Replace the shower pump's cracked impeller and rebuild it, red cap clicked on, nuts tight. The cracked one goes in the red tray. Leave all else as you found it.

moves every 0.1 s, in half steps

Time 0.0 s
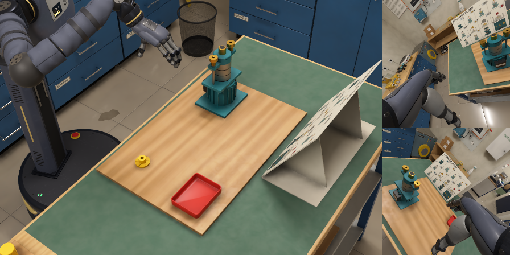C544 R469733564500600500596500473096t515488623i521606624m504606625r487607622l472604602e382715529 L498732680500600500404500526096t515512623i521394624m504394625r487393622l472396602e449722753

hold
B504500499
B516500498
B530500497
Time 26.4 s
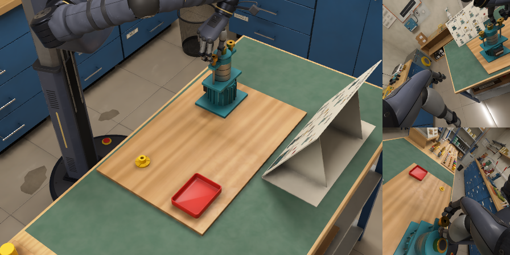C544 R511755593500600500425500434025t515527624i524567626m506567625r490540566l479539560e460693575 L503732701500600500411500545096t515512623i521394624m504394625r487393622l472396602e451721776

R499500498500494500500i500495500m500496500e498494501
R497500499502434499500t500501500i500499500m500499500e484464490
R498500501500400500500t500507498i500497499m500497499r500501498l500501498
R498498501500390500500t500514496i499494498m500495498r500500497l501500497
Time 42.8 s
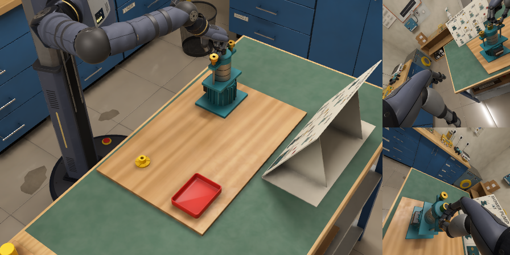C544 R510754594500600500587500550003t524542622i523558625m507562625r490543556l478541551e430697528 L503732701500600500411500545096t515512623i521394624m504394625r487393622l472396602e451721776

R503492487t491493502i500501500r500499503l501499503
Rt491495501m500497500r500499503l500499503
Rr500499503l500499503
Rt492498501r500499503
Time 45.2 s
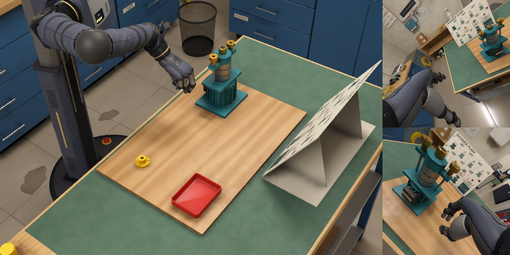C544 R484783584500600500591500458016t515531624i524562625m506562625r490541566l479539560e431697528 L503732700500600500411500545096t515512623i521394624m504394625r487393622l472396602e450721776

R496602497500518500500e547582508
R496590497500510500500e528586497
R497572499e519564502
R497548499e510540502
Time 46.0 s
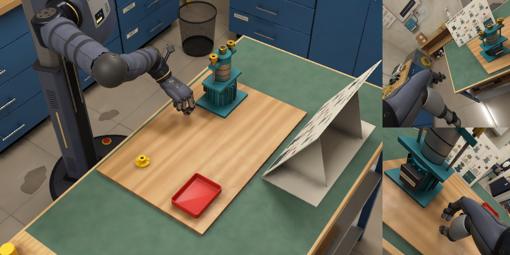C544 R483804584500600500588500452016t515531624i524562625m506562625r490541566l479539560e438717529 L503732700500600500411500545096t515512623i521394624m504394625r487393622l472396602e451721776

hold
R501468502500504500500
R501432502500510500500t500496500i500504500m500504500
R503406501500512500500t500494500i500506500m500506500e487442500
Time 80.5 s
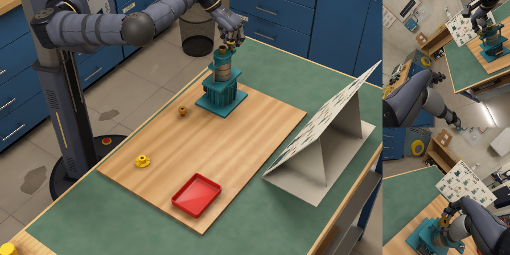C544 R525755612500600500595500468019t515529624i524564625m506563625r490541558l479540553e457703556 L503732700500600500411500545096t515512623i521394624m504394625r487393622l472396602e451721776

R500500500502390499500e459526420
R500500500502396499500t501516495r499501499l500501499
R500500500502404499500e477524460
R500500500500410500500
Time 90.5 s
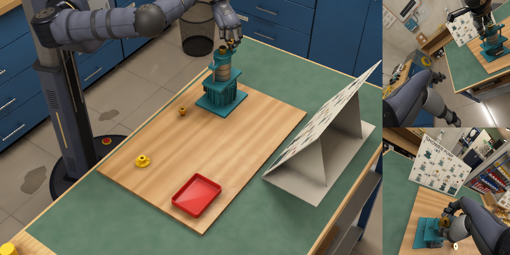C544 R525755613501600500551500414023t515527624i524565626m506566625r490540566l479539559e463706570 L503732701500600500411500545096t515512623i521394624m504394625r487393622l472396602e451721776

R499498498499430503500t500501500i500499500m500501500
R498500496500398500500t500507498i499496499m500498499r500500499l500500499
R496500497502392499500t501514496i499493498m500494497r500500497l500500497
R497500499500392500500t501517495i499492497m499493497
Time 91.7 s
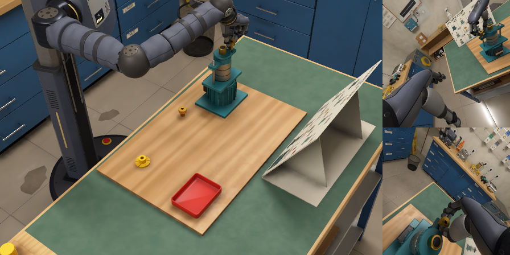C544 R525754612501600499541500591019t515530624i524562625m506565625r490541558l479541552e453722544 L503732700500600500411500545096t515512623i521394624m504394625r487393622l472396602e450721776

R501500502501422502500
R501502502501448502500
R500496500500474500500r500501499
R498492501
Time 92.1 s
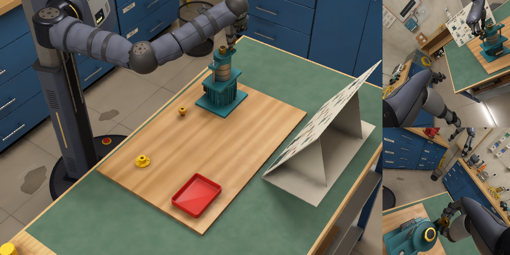C544 R525754612500600500509500600019t515530624i524562625m506565625r490542556l478541551e459726553 L503732700500600500411500545096t515512623i521394624m504394625r487393622l472396602e451721776

R500492500t501512496i498494498m500494497r500501499
R500494500t501510497i499496498m500495498r499501499
hold
hold
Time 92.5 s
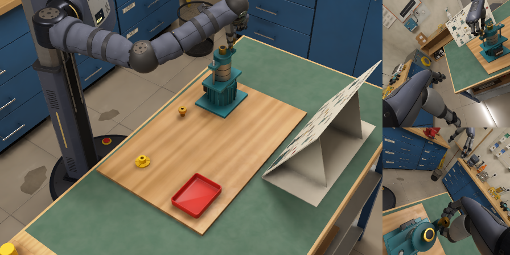C544 R525753612500600500509500600019t515529624i524563625m506565625r490543556l478542551e459725554 L503732700500600500411500545096t515512623i521394624m504394625r487393622l472396602e451721776

R500500500i499495499
R500498500
R500496500
R500482500500504500500
R500462500500510500500
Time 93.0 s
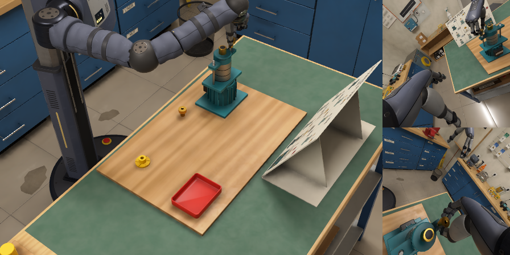C544 R525752612500600500510500600019t515530624i524563625m506565625r490543556l478542551e459724554 L503732700500600500411500545096t515512623i521394624m504394625r487393622l472396602e451721776

R496446497500518500500
R489434492500524500500
R475442481500528500500t500512497m500494498
R458464466500528500500t500513496i499493498m500493497e459484438
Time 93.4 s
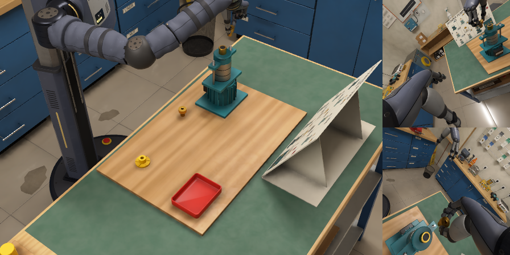C544 R523739610500600500527500596019t515530624i524563625m506565625r490543556l478542551e456719549 L503732701500600500411500545096t515512623i521394624m504394625r487393622l472396602e451721776

R440484450500530500500t500515496m500492497e440496418
R425496437500532500500e424506409
R418502432501532502500t501515496i498493498e414506411
R416502433501534502500e410506420
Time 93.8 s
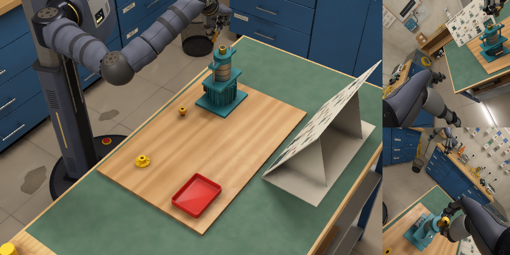C544 R508738598500600500549500587019t515530624i524562625m506565625r490543556l478542551e440719530 L503732700500600500411500545096t515512623i521394624m504394625r487393622l472396602e450721776

R418510436501534502500e405510429
R423524441500536500500
R432544447500536500500
R443564455501536502500
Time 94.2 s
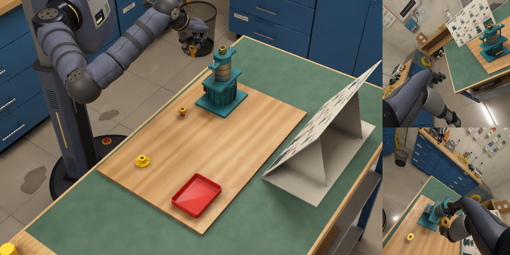C544 R491743585501600500571499571019t515530624i523562625m506565625r490543556l478542551e419722516 L503732700500600500411500545096t515512623i521394624m504394625r487393622l472396602e451722776

R455582465499536503500
R465594475499534503500
R469598480500534500500
R469600480500534500500t501512496i499494498m500493497
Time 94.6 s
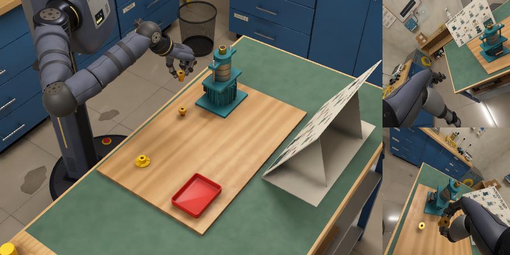C544 R482763578500600500587500549019t515530624i523562625m506565625r490543556l478542551e404728512 L503732700500600500411500545096t515512623i521394624m504394625r487393622l472396602e451722776

R469600480500534500500t501514496i499493498e452524493
R469600480500532500500t501510498i499495499m500495498e461518498
R476600483500526500500t501512497m500494498
R483600489500520500500t501514496i499494498m500493497
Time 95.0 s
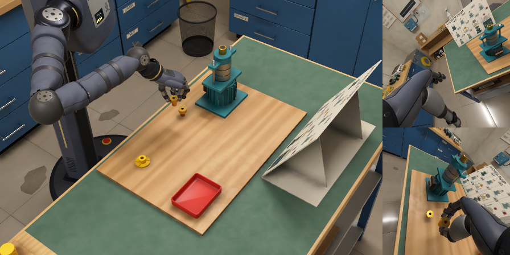C544 R476785574500600500596500528019t515529624i523563625m506565625r490543556l478542551e395734510 L503732700500600500411500545096t515512623i521394624m504394625r487393622l472396602e450721776

R490590494500512500500t501515495i499493497m500492497
R496574497
R500552500i499493498
R500532500
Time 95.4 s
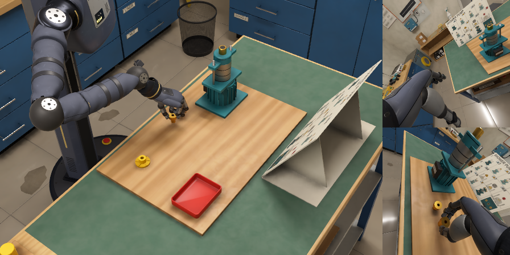C544 R475802573500600501597500523019t515530624i524562625m506565625r490543556l478542551e394740511 L503732700500600500411500545096t515512623i521394624m504394625r487393622l472396602e450721776

R500514500t500512497i499494499m500493498
R500504500t500509498i499495499m500495498
R500500500
hold
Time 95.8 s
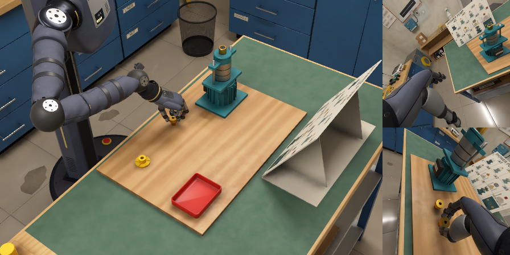C544 R475804573500600500597500523020t515529624i524562625m506565625r490543556l478542551e394741512 L503732700500600500411500545096t515512623i521394624m504394625r487393622l472396602e450721776

Rt501511497i499496499
Rt500505499i500498499m500497499
R500498500t499500500i501500500m500500501
R500494500t500498500i500501500m500501500
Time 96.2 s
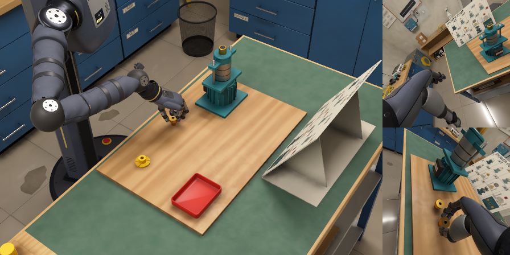C544 R475804573500600500597500523022t514528624i524563625m506566625r490543556l478542551e394741512 L503732700500600500411500545096t515512623i521394624m504394625r487393622l472396602e450721776

R500488500t500497500i499503500m500503500
R500474500500502500500t500497500i499504500m500504499
R500456500500506500500t500497500i500504500
R506434504500508500500t500493500i500509500m500507500r500499502l500499502
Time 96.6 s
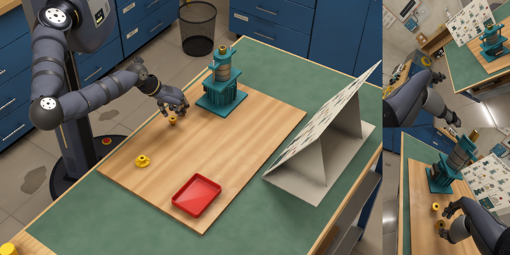C544 R475796573500600500598500520029t514524624i523567625m506570624r490543556l478542551e394739511 L503732700500600500411500545096t515512623i521394624m504394625r487393622l472396602e450721776

R514412511500512500500t501486500i500516500m500514501r501497503l500499504
R523400518498514501500t501482500i500520500m500518501r500498506l500499503e546472501
R529398521498514501500r500499504l501499505
R533398521500514500500
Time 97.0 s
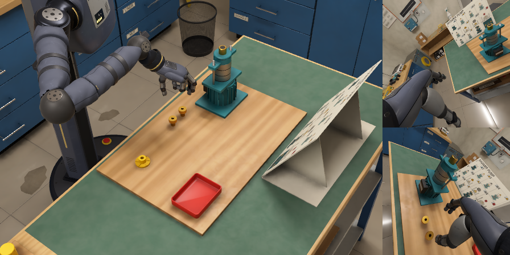C544 R480774577500600500600500510066t515507624i523588625m506588626r490540562l478540556e403733512 L503732700500600500411500545096t515512623i521394624m504394625r487393622l472396602e451721776

R533400521500514500500r500500502l501499504
R534400523500514500500r500500502l500500502
R539402527500516500500r500500502
R550414535500516500500r500500502l500500501e586454537
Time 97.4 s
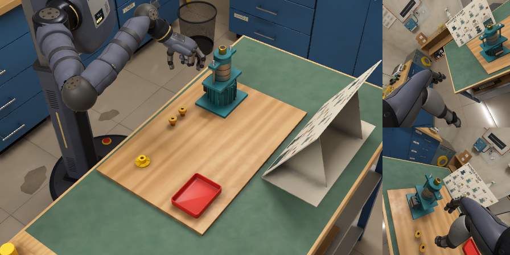C544 R489753582501600500600500498069t515505624i523589625m506589626r490540564l478539559e418726516 L503732700500600500411500545096t515512623i521394624m504394625r487393622l472396602e451721776

R564432546500516500500r500500502e593454549 Le496498502
R577456553498516501500r500500502
R586478557498516501500
R586488557500514500500
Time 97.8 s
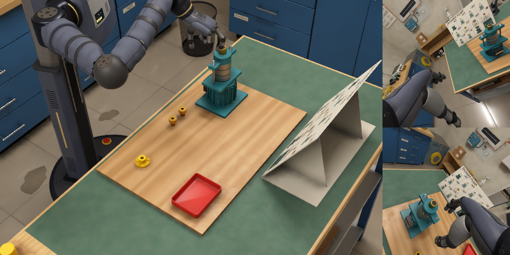C544 R506744594499600500599501486069t515505624i523589625m506589626r490540566l478539560e439718529 L503732700500600500411500545096t515512623i521394624m504394625r487393622l472396602e450721776

R577496553501512497500
R559504541501510497500
R538518526499506498500
R520522512499504498500
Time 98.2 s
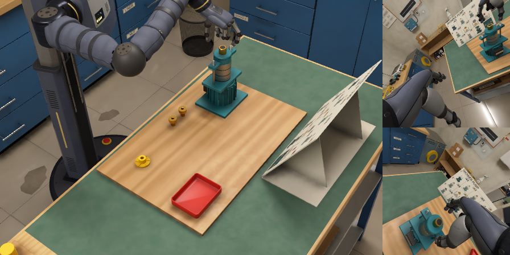C544 R517746602499600499598501480069t515505624i523589625m506589626r490540566l478539560e450718541 L503732701500600500411500545096t515512623i521394624m504394625r487393622l472396602e450721776

R508516503
R502508499
hold
hold
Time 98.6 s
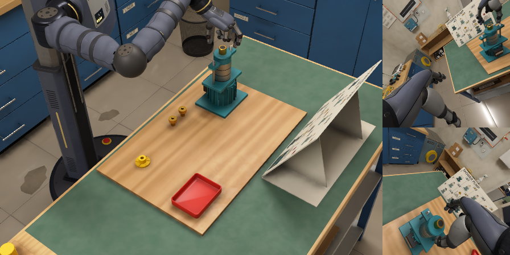C544 R518748602500600500598500479069t515505624i523589625m506589626r490540566l478539560e451719541 L503732700500600500411500545096t515512623i521394624m504394625r487393622l472396602e450721776

R499538498e494512492
R499572498t500505500i500496500m500496500 Le498500501
R501562497i500495500m500495500e496532493
R500534500t500505500i500495500m500495500
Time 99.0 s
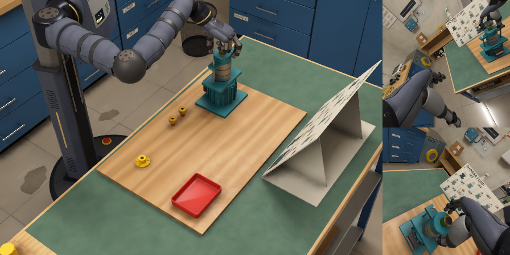C544 R518759602500600500598500479061t515509624i523585625m506585626r490540566l478539560e450723540 L503732700500600500411500545096t515512623i521394624m504394625r487393622l472396602e451721776

R498520501t500505500i500495500m500495500
R498508501i500495500m500495500
Rt500499500i500495500m500495500
R500502500t500503500i500498500m500498499
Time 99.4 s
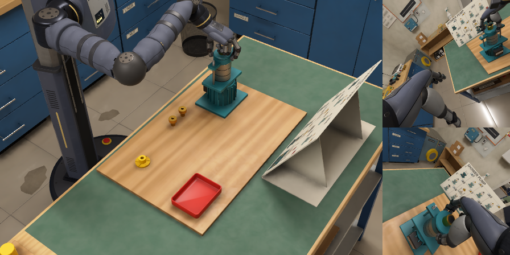C544 R518761602500600500598500479056t515510624i524581625m506580626r490540566l478539560e450725540 L503732700500600500411500545096t515512623i521394624m504394625r487393622l472396602e451721776

Rt500512499i500495500m500495499r500500498l501500498
Rt501522497i499492499m500492498r500500497
Rt501523497i499491499m500491498r500500497l501500497
R500498500t501524497i499489499m500489498r500500497
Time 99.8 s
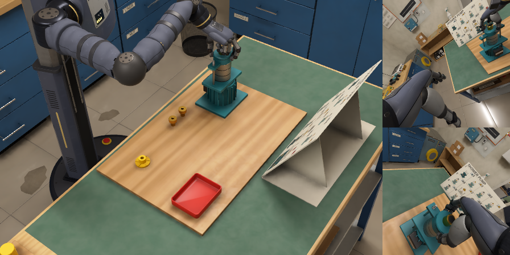C544 R518761602500600500598500479052t515513624i524580625m506580625r490540563l479539557e450725540 L503732700500600500411500545096t515512623i521394624m504394625r487393622l472396602e451721776

R502492499i499488499m500488498r500500497l501500497
R502474499t501523496r500500497
R500450500r500500497l500500498
R497428499r500501497l500500498
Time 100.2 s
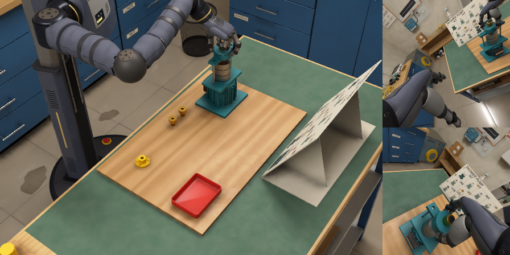C544 R518754602500600500598500479052t516513625i524580626m506580626r490540560l479539554e450723540 L503732700500600500411500545096t515512623i521394624m504394625r487393622l472396602e451721776

R499416494
R501430475r500501498l500501498
R503452453
R506476427e468492465
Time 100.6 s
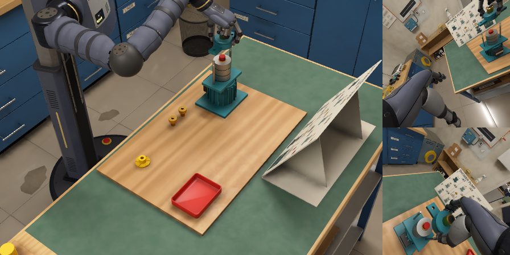C544 R518741595500600500598500479052t516513625i524580626m506580626r490541557l478540552e448717539 L503732701500600500411500545096t515512623i521394624m504394625r487393622l472396602e451721776

R507494409r500501499l500501499e455500451
R506506398
R506514398
R507532404r499501499l500501499
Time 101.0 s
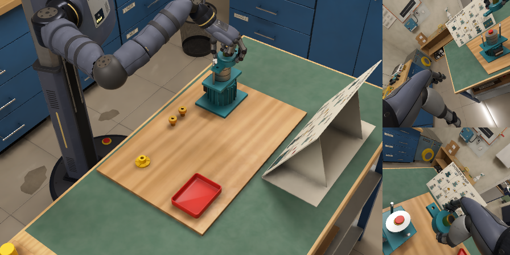C544 R520744573500600500598500479052t515513625i524580626m506580626r490542556l478541551e438718529 L503732700500600500411500545096t515512623i521394624m504394625r487393622l472396602e450721776

R508548410
R505566421
R503578431
R504584437e465536480
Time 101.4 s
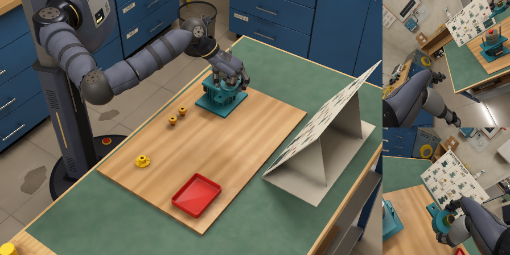C544 R521759556500600500598500479052t515513625i524580626m506580626r490542556l478542551e430727522 L503732700500600500411500545096t515512623i521394624m504394625r487393622l472396602e450721776

R505584439e469532484
R504584442e470528486
R504586442
R504586442
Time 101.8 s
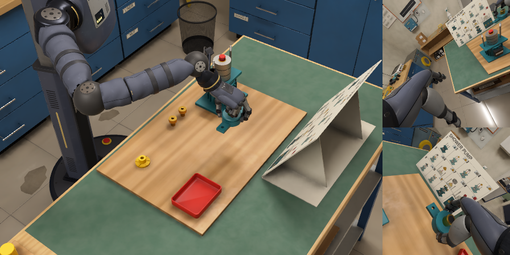C544 R522779543500600500598500479052t515513625i524580626m506580626r490542556l478542551e424733519 L503732700500600500411500545096t515512623i521394624m504394625r487393622l472396602e450721776

R503588445
R501590459
R501590475
R500578491
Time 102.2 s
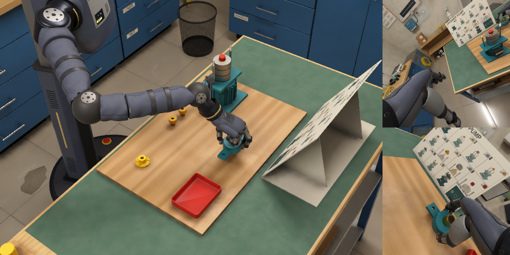C544 R523799535499600500598500479052t515513625i524580626m506580626r490542556l478542551e421742520 L503732700500600500411500545096t515512623i521394624m504394625r487393622l472396602e451721776

R499560498
R500538500e500512504
R498520501e501502502
R500506500
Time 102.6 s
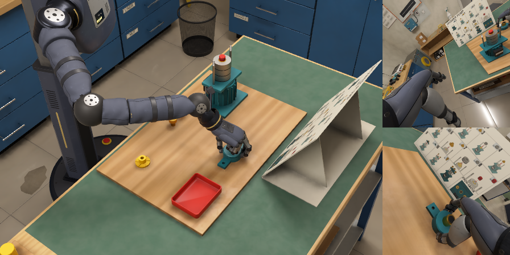C544 R523806535500600500598500479052t515513625i524580626m506580626r490542556l478542551e422745521 L503732700500600500411500545096t515512623i521394624m504394625r487393622l472396602e450721776

hold
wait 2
Rt501512499i499494499m500494499
R498500501t500501500i500500501m500500501
R498496501t500499500i500502500m500501500
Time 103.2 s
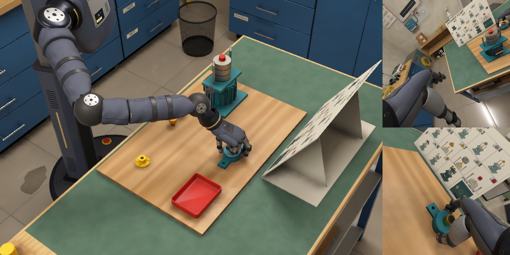C544 R523806535500600500598500479055t515512625i524582626m506581626r490542556l478542551e422745521 L503732700500600500411500545096t515512623i521394624m504394625r487393622l472396602e450721776

R500486500t500497500i500502500m500502500
R500468500t500496500i500503500m500503500
R499450503t500492500i500507500m500507500r500499502l500499501
R497430513t500494500r500498506l501497503
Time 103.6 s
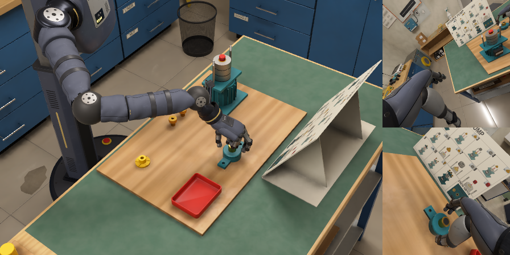C544 R523798535500600500598500479066t515506625i524587626m506587626r490541557l478541551e421743520 L503732700500600500411500545096t515512623i521394624m504394625r487393622l472396602e450721776

R499412525t500505500i500498499m500494499r500498510l501497509
R498408544t500511499i500491499m500488499e510466497
R496414558t500511500i500490500m500488500e516464501
R495418565t500511500i500488500m500488500e521466505
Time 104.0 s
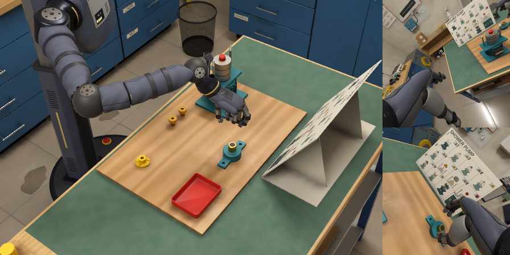C544 R522779546500600500598500479047t515515624i524579626m506576626r490540566l478539560e423736519 L503732700500600500411500545096t515512623i521394624m504394625r487393622l472396602e450721776

R493420566t500510500i500489500m500495500
R495418565t500508500i500494500m500495500
R496420567t500503500i500496500m500498500
R494426573
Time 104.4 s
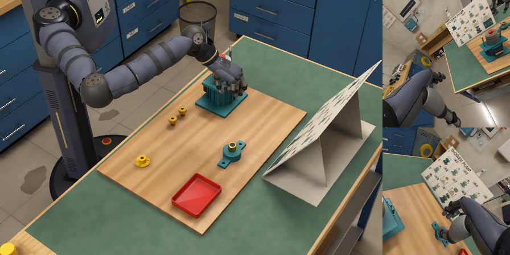C544 R521761560500600500598500479031t515524625i524570626m506569626r490540566l478539560e429729522 L503732700500600500411500545096t515512623i521394624m504394625r487393622l472396602e450721776

R494432580t500508498i499494499m500495498r500500498l500500498
R493446587t500501500i500499500m500499500r501500500l501500500e544468529
R492462594i500501500m500501500e544472534
R493480600r500500501l500500501e551484543
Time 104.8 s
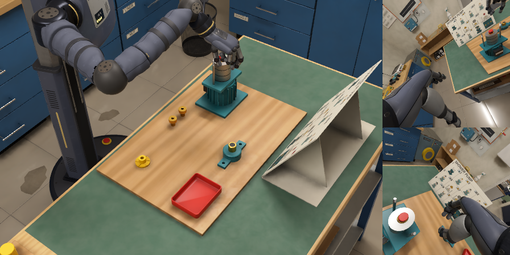C544 R519751580500600500598500479028t515526624i524568625m506568625r491540566l479539560e438723528 L503732700500600500411500545096t515512623i521394624m504394625r487393622l472396602e450721776

R494490602e551490546
R494496593e546492546
R494500580e541494544
R495510556e527502531
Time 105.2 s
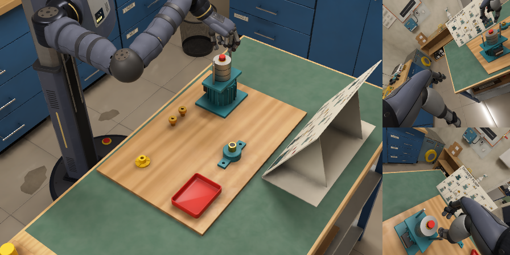C544 R518750599500600499598500479029t515525625i524569625m506569625r490540566l478539560e448721538 L503732700500600500411500545096t515512623i521394624m504394625r487393622l472396602e450720776

R497520533e515508517
R497520513e505508504 Le500504500
R499512503
hold
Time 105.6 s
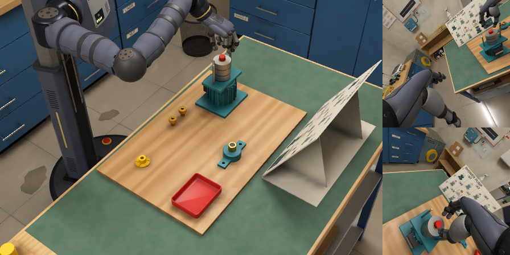C544 R518754602500600500598500479029t515525625i524569625m506569625r490540566l478539560e450722541 L503732700500600500411500545096t515512623i521394624m504394625r487393622l472396602e450721776

R500500500
hold
hold
R500520500
R500538500t500505500i500496500m500496500
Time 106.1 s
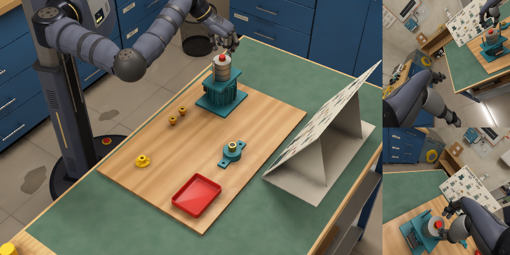C544 R518755602500600500598500479029t515525625i524569625m506569625r490540566l478539560e450723540 L503732700500600500411500545096t515512623i521394624m504394625r487393622l472396602e450721776

R500538500t500506500i500495500m500495500
R499528498t500506500i500495500m500495500
R500518500t500505500i500495500m500495500
R500510500t499500500i500495500m500495500
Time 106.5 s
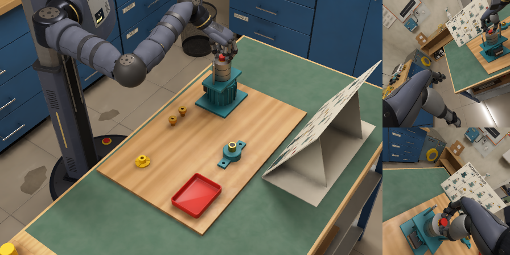C544 R518762602500600500598500479018t515530625i524563625m506563625r490540566l478539560e450727540 L503732700500600500411500545096t515512623i521394624m504394625r487393622l472396602e450721776

Ri500495500m500495500
Rt500502499i500499500m500499500
Rt501513496i499497498m500497498r500500499l501500499
Rt502523493i498493497m499493496r500500497l501500497
